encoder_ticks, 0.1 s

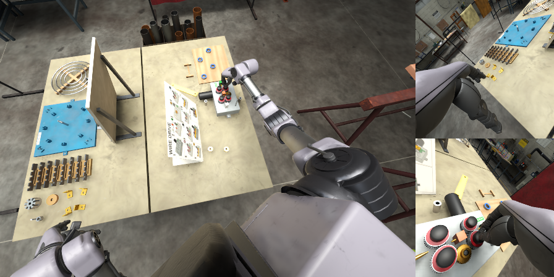R joints 24 32 67 41 -58 -20, 577 -521 110, 0 0 -100, 100 8 0, 0, tips 15 43 124, 21 53 125, 5 50 126, -11 40 64, -27 38 58. L joints -3 29 140 3 -109 49, 380 393 288, 0 0 -100, -78 -63 0, 96, tips 15 12 123, 26 -105 124, 5 -106 125, -16 -106 122, -40 -102 103. Torso joints 638. Base. Camera 199 -34 842, 24 -21 -95, -66 -75 0
2319,2410,2806,2510,1387,1821,0,15,43,124,21,53,125,5,50,126,-11,40,64,-27,38,58,2012,2376,3640,2077,805,2608,96,15,12,123,26,-105,124,5,-106,125,-16,-106,122,-40,-102,103,638,0,0,2048

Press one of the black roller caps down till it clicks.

2308,2408,2799,2517,1405,1814,0,16,50,122,21,50,125,5,47,124,-11,41,61,-27,38,57,2009,2382,3642,2082,806,2613,96,15,12,123,26,-105,124,5,-106,125,-16,-106,122,-40,-102,103,637,0,0,2048
